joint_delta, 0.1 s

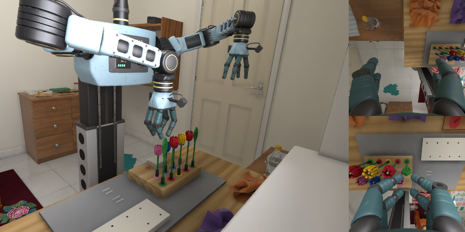R joints 96 36 -104 118 -91 78 -9, 382 -80 228, 0 1 -100, 1 -100 -1, 14, tips 19 -15 131, 19 16 131, -19 14 131, -19 -14 131. L joints 135 67 -119 108 -70 98 -52, 428 315 405, 0 0 -100, 0 -100 0, 112, tips 19 66 131, 19 -66 131, -19 -66 131, -19 66 131. Torso joints 784. Base. Camera 825 -554 465, -61 74 -27, 76 65 7

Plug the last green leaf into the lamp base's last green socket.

R511499502500513503498491t500505500i500495500m500495500r500504500 L498501499501498498500500 T502
